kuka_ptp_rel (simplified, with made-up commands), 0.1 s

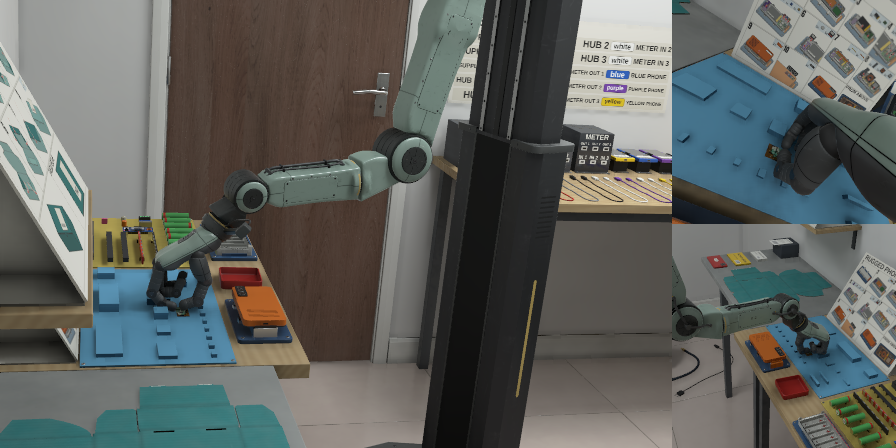R joints 5 8 78 -6 -49 21, 635 -42 0, 3 12 -99, 93 -37 -2, 0, tips 22 45 128, 24 68 131, 8 52 89, -14 49 80. Torso joints 777. Camera 1319 1510 705, -53 -80 -29, -85 53 9

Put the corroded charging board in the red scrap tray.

GRIP(0.3)
